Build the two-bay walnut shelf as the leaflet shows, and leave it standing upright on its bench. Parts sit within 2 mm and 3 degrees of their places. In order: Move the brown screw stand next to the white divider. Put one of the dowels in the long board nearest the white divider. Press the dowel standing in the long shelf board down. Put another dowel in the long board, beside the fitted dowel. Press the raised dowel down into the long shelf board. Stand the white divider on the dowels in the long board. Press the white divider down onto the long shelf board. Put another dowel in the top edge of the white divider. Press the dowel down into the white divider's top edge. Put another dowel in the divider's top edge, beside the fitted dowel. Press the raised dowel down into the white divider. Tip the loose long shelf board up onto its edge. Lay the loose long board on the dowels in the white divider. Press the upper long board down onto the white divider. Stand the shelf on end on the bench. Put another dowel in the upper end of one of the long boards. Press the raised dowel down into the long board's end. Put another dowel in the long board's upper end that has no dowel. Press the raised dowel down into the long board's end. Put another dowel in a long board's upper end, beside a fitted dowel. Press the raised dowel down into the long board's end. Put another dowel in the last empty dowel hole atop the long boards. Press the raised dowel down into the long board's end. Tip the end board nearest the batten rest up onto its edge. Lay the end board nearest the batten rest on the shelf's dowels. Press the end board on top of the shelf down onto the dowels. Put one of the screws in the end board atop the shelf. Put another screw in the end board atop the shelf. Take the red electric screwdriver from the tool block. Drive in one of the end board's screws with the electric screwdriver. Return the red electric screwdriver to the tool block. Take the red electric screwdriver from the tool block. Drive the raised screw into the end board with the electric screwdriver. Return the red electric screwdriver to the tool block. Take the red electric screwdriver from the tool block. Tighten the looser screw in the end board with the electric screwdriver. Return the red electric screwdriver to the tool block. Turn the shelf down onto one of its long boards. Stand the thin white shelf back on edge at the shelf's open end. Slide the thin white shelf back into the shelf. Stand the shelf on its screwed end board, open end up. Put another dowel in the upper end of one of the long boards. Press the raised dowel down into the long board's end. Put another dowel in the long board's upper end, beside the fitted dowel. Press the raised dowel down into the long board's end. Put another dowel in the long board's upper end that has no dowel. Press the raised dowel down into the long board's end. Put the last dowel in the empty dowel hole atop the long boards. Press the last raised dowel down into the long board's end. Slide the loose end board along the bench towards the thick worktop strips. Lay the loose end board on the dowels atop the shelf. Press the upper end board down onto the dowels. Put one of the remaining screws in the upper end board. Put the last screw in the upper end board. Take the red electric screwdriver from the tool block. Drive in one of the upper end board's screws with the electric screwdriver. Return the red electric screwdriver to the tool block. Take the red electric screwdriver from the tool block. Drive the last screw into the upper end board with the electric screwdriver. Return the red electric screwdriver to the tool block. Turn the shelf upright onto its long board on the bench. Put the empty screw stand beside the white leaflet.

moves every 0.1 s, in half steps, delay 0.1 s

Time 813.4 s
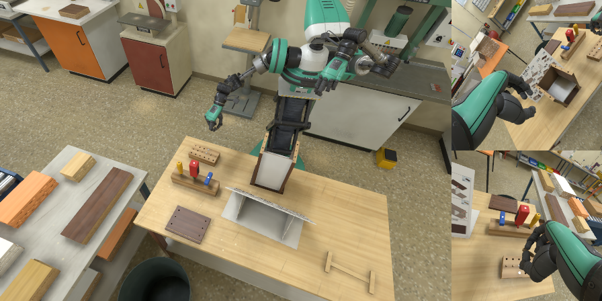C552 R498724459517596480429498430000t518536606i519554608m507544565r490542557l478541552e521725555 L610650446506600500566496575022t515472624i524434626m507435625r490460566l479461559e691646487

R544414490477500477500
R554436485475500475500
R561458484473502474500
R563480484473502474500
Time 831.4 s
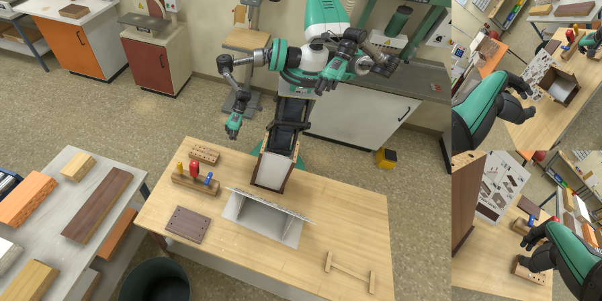C552 R519739456501600500448501414015t515532625i524562626m506561626r490540566l479539560e507693559 L610650446506600500566496575022t515472624i524434626m507435625r490460566l479461559e691646487

R425554520500538502500
R425554520500538500500
R427554521500538500500
R427554521500538502500
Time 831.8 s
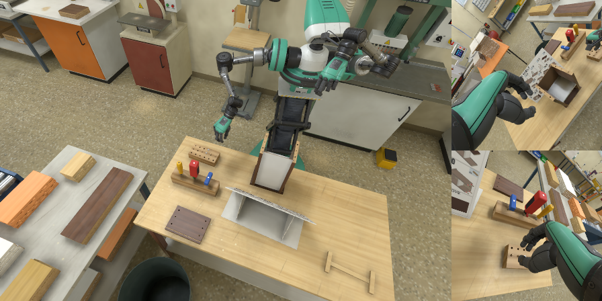C552 R503750460501600500426500432015t515532625i524562626m506561626r490540566l479539560e507693562 L610650446506600500566496575022t515472624i524434626m507435625r490460566l479461559e691646487

R429554519500540502500
R429554519500540500500
R427554521500538500500
R429554521500538502500
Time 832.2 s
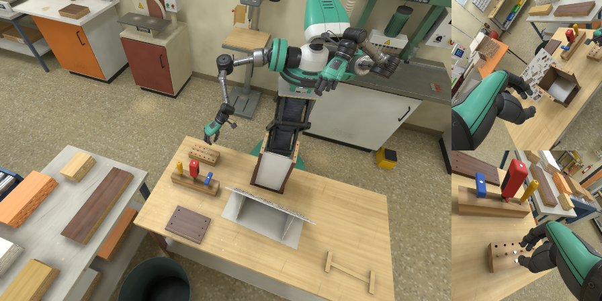C552 R487762464501600500410500456015t515532625i524562626m506561626r490540566l479539560e508697560 L610650446506600500566496575022t515472624i524434626m507435625r490460566l479461559e691646487

R439558516500532502500
R456562512500522500500
R477562507500512500500
R494554501
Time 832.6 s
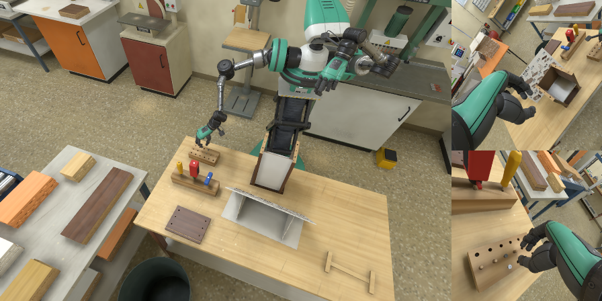C552 R477775467501600500404501472015t515532625i524562626m506561626r490540566l479539560e510704557 L609650446506600500566496575022t515472624i524434626m507435625r490460566l479461559e691646487

R502532498
R502510500
hold
hold
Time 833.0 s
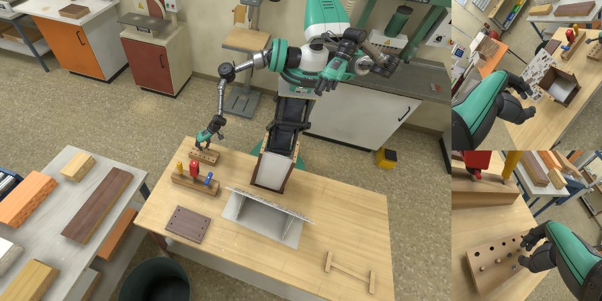C552 R477779467500600500404500473015t515532625i524562626m506561626r490540566l479539560e511706556 L610650446506600500566496575022t515472624i524434626m507435625r490460566l479461559e691646487

R492510497
R484520496502500502500
R484524496
R490524497
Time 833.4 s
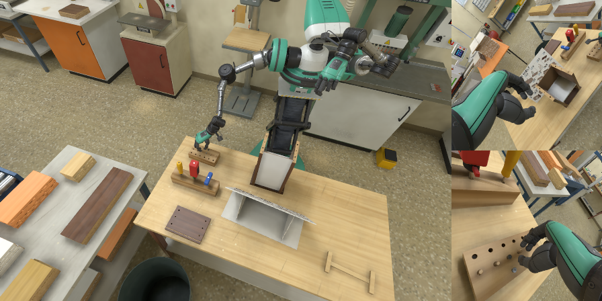C552 R475783466500600501404500473015t515532625i524562626m506561626r490540566l479539560e512709554 L610650446506600500566496575022t515472624i524434626m507435625r490460566l479461559e691646487

R496520497
R500516500e503502494
R500510500
hold
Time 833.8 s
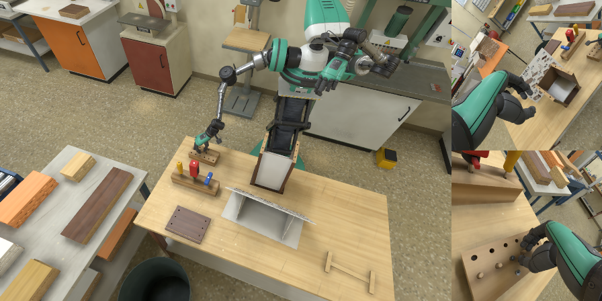C552 R474786466499600500404500473015t515532625i524562626m506561626r490540566l479539560e513710553 L610650446506600500566496575022t515472624i524434626m507435625r490460566l479461559e691646487

hold
hold
hold
hold
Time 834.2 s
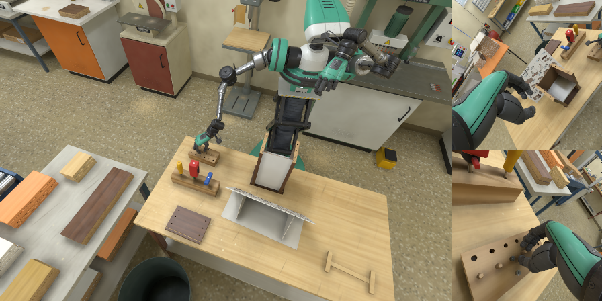C552 R474786466499600500404500473015t515532625i524562626m506561626r490540566l479539560e513710553 L610650446506600500566496575022t515472624i524434626m507435625r490460566l479461559e691646487

R500498502
R500496502t500503500i500497500m500496500
R500496500t500506500i500495500m500494500
Ri500494500m500494500
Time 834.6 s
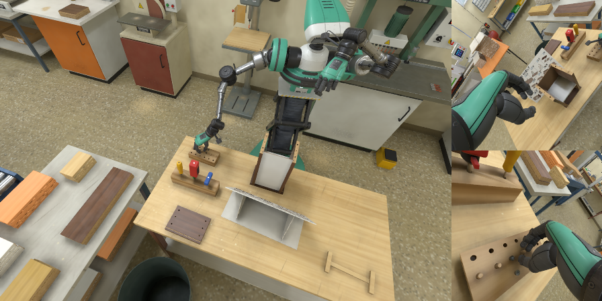C552 R474786466499600500404500473010t515534625i524560626m506558626r490540566l479539560e513710553 L610650446506600500566496575022t515472624i524434626m507435625r490460566l479461559e691646487

Rt500506500i500494500m500494500
Rt500505500i500494500m500494500
Rt500505500i500494500
Rt500504499i499498499m500498499l500500499
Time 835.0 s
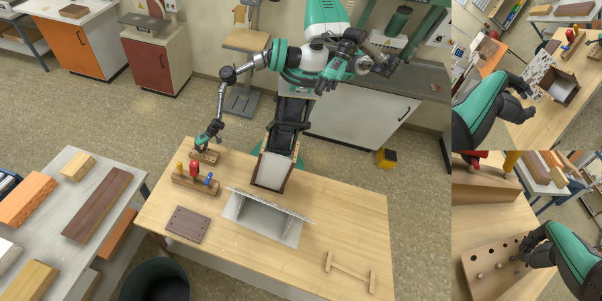C552 R474786466499600500404500473000t515539625i525554626m506552626r490540566l479539560e513710553 L610650446506600500566496575022t515472624i524434626m507435625r490460566l479461559e691646487

Rt500504498i499499498m500499498r500501498l500500498
Rr500500497
Rl500500498
Rt500503499r500501498l500501498
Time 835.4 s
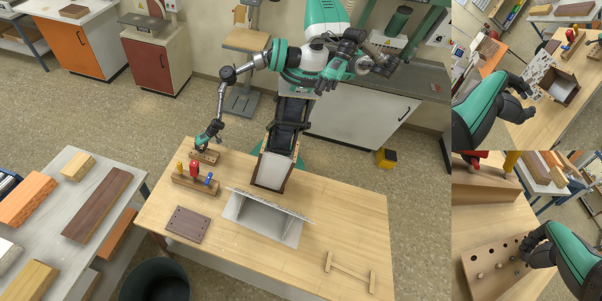C552 R474786466499600500404500473000t515540624i524554625m506552625r490540563l479539558e513710553 L610650446506600500566496575022t515472624i524434626m507435625r490460566l479461559e691646487

hold
hold
R500484500
R500466500
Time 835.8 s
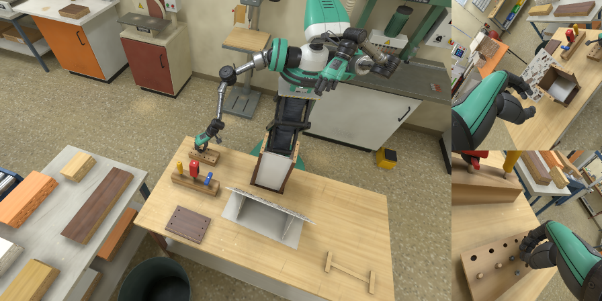C552 R474785466499600500404500473000t515540624i524555625m506552625r490541562l479540556e513709553 L610650446506600500566496575022t515472624i524434626m507435625r490460566l479461559e691646487

R502446498
R508434497500496500500
R532428484500488500500
R556424471500482500500
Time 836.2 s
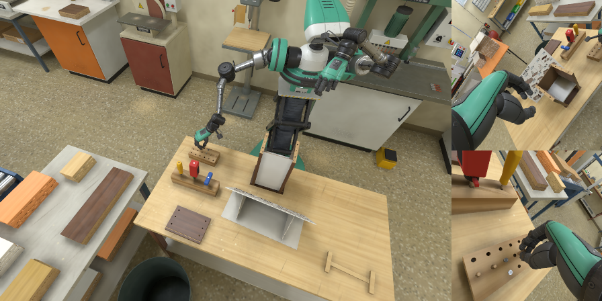C552 R477772465499600500405499469000t515540624i524555625m506552625r490541562l479540556e510704556 L609650446506600500566496575022t515472624i524434626m507435625r490460566l479461559e691646487

R572426461500476498500
R576428460500474498500
R578430458500474500500
R578432460500474500500
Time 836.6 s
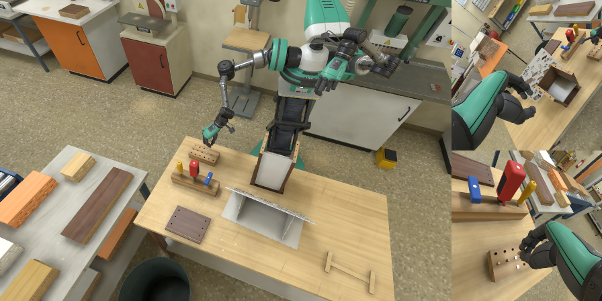C552 R493756456499600500412499452000t515540624i524555625m506552625r490541562l479540556e510702554 L610650446506600500566496575022t515472624i524434626m507435625r490460566l479461559e691646487

R576432460500474498500
R576432460500474498500
R578430458500472500500e509502461
R578430460500472500500e512500455
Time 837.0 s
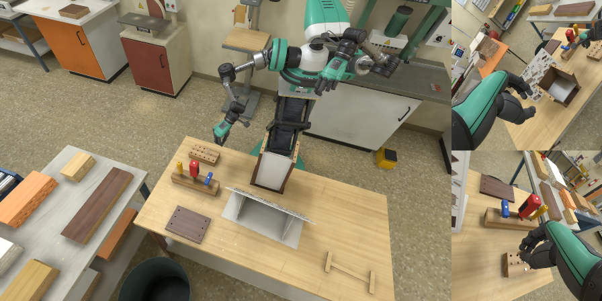C552 R509742447499600500423499436000t515540624i524555625m506552625r490541562l479540556e512703547 L610650446506600500566496575022t515472624i524434626m507435625r490460566l479461559e691646487

R576430460500474500500e517504450
R576430460500474500500e519502446
R578432460500474500500e524500441
R576432460500474500500e526496441
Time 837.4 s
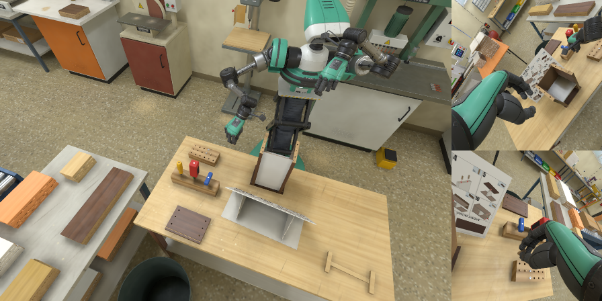C552 R525727439499600500437499422000t515540624i524555625m506552625r490541562l479540556e516703536 L610650446506600500566496575022t515472624i524434626m507435625r490460566l479461559e691646487

R576432460500474498500e530490437
R578432460500474498500e535486434
R578430460500474500500e537480436
R576432460500474500500
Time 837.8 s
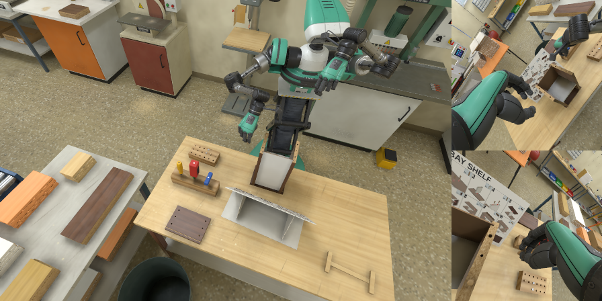C552 R542712430500600500453500412000t515540624i524555625m506552625r490541562l479540556e523700523 L610650446506600500566496575022t515472624i524434626m507435625r490460566l479461559e691646487

R574442461498474500500
R565460466498478500500
R541496479498486500500
R515528492
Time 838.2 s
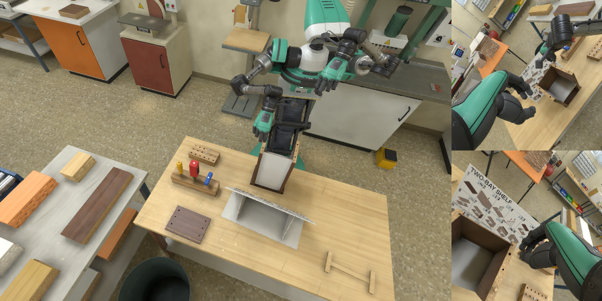C552 R555704423499600500467500406000t515540624i524555625m506552625r490541562l479540556e530697513 L610650446506600500566496575022t515472624i524434626m507435625r490460566l479461559e691646487

R502530498
hold
hold
hold
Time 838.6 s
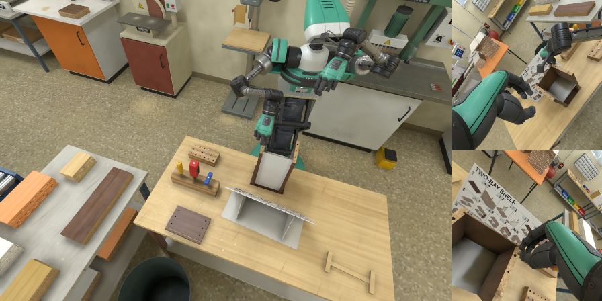C552 R555708423500600499467499405000t515540624i524555625m506552625r490541562l479540556e529699514 L609650446506600500566496575022t515472624i524434626m507435625r490460566l479461559e691646487

hold
hold
R503510506497500504500
R505520511493500507500
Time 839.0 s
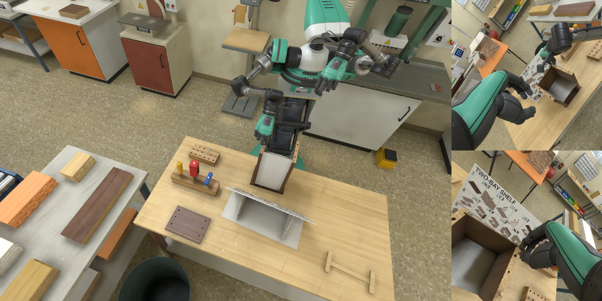C552 R556709423499600499467498405000t515540624i524555625m506552625r490541562l479540556e529700515 L610650446506600500566496575022t515472624i524434626m507435625r490460566l479461559e691646487

R503522506493500507500
R500516502
R498512500
R498510500
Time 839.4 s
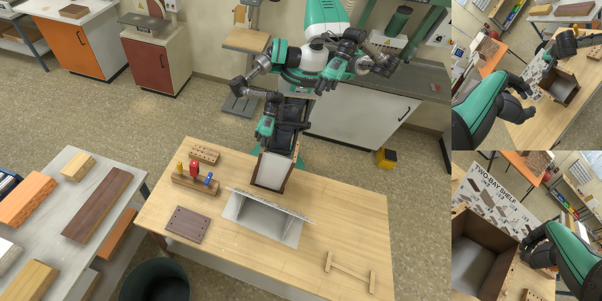C552 R556713424496600495468494406000t515540624i524555625m506552625r490541562l479540556e528702517 L610650446506600500566496575022t515472624i524434626m507435625r490460566l479461559e691646487

R500506500
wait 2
Rr500500499
Rt500501499i499499500m500501500r500499500
Rt500497500i500503500m500505500r500500502l500499501
Rt500493500i500506500m500509500r500500502l500499503
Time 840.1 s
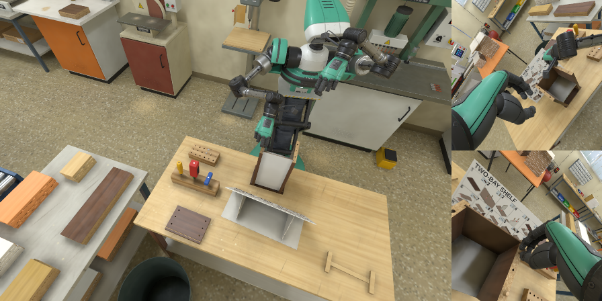C552 R555714424496600495467494406000t515540624i524555625m506553624r490541562l478540556e528702517 L610650446506600500566496575022t515472624i524434626m507435625r490460566l479461559e691646487

R500500500t500492501i500506500m500509501r500500502
Ri500505500m500507501r500500502
Rm500503500
Rt500499500i500501500m500501500r500500502
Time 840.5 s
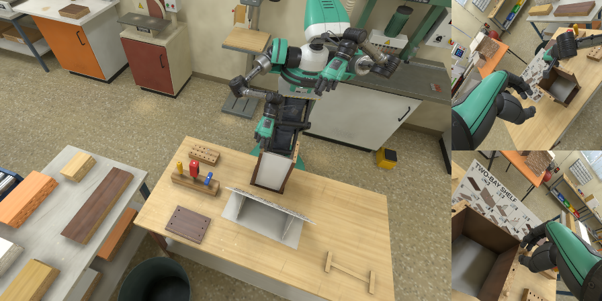C552 R556714423496600496468494406016t515532625i524562625m506563625r490541566l478539559e528702517 L610650446506600500566496575022t515472624i524434626m507435625r490460566l479461559e691646487

Rm500499500
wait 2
R500488502
R500472502
R497472510
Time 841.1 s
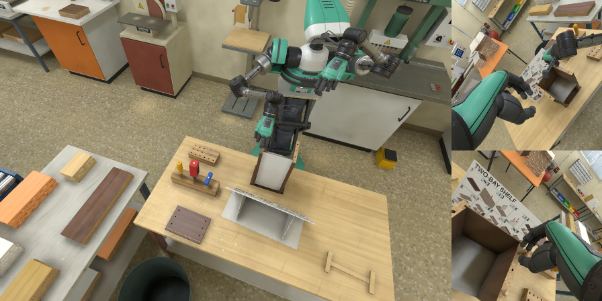C552 R555711424496600495468494406015t515532625i524562625m506562625r490541566l478539559e528701517 L610650446506600500566496575022t515472624i524434626m507435625r490460566l479461559e691646487

R493490521
R493510521
R497522510
R498526502
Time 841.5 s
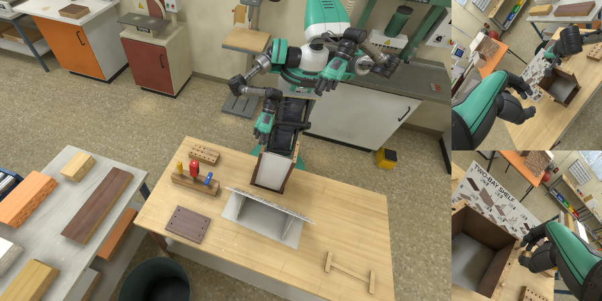C552 R554711427496600495468494406016t515532625i524563625m506562625r490541566l478539559e526702519 L610650446506600500566496575022t515472624i524434626m507435625r490460566l479461559e691646487

R498532500i500498500
R498538500
R498542500
R498546500i499499501
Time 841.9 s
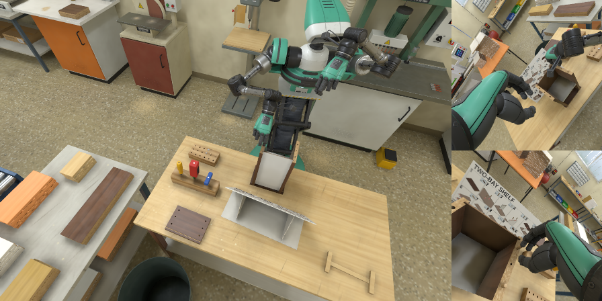C552 R554713426496600492467491406015t515532625i524562625m506562625r490541566l478539559e525703520 L610650447506600499566496575022t515472624i524434626m507435625r490460566l479461559e691646487

R498546500
R498544500
hold
hold
R496546499
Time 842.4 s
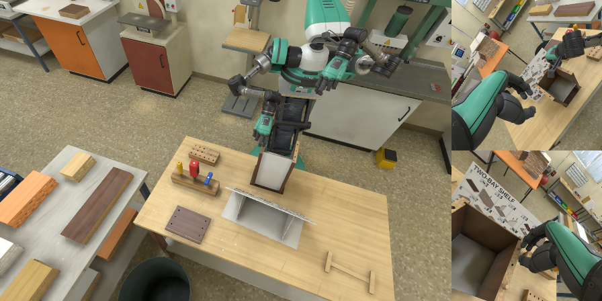C552 R554714426496600491467490406014t515532625i523560625m506562625r490541566l478539559e525704521 L610650447506600499566497575022t515472624i524434626m507435625r490460566l479461559e691646487

hold
R498546500i501502502
R498548502i501503502
hold
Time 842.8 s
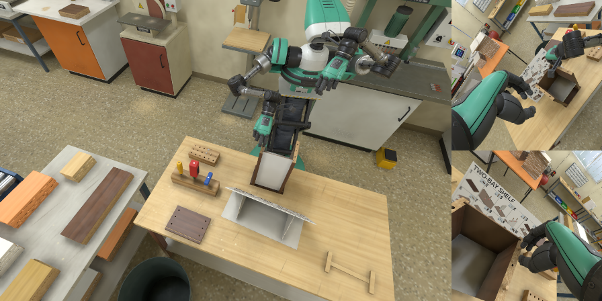C552 R554714426496599491467490406014t515532625i523559625m506562625r490541566l478539559e525704521 L610650447506600499566497575022t515472624i524434626m507435625r490460566l479461559e691646487

R497548504i501504502
hold
R496548501i501504502
R496548499
